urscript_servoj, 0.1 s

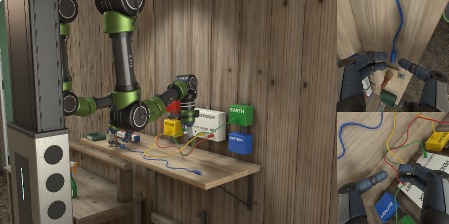R joints -13 -1 110 -6 -108 -45, 500 -83 136, 40 46 -79, 40 69 60, 21, tips 0 -19 128, 12 20 130, -12 19 130. L joints 10 -6 99 -9 -111 -8, 430 310 25, 35 12 -93, -93 -1 -36, 22, tips 0 20 130, 12 -19 131, -12 -19 131. Torso joints 831. Base. Camera -603 -1251 499, 64 75 -17, 76 -65 -1
servoj([-0.2292, -0.0156, 1.9266, -0.1050, -1.8822, -0.7816]) # right
rq_move(212) # right
set_thumb([0.000, -0.019, 0.128]) # right
set_index([0.012, 0.020, 0.130]) # right
set_middle([-0.012, 0.019, 0.130]) # right
servoj([0.1825, -0.1066, 1.7353, -0.1613, -1.9395, -0.1470]) # left
rq_move(211) # left
set_thumb([0.000, 0.020, 0.130]) # left
set_index([0.012, -0.019, 0.131]) # left
set_middle([-0.012, -0.019, 0.131]) # left
set_torso([0.831])
set_base([0.000, 0.000, 0.0000])

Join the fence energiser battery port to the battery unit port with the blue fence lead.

servoj([-0.1917, -0.1823, 2.0242, -0.0738, -1.7867, -0.5300]) # right
rq_move(213) # right
set_thumb([0.000, -0.020, 0.129]) # right
set_index([0.012, 0.020, 0.131]) # right
set_middle([-0.012, 0.020, 0.131]) # right
servoj([0.1820, -0.1052, 1.7333, -0.1616, -1.9393, -0.1462]) # left
set_base([0.000, 0.000, -0.0003])
